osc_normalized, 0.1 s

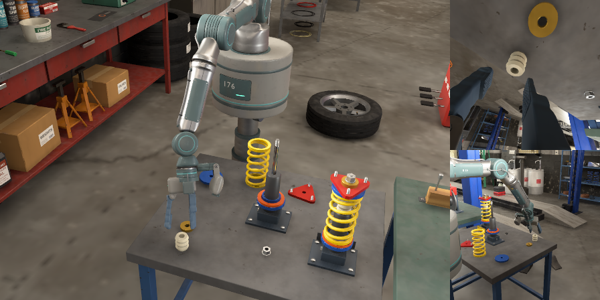R 795 183 85, 41 33 -85, -61 79 1, 58. Base. Camera 1631 728 972, -76 -39 -53, -48 88 3

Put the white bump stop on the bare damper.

[0.006, 0.005, -0.043, 0.000, 0.000, 0.000, -0.29, 0.000, 0.000, 0.000]
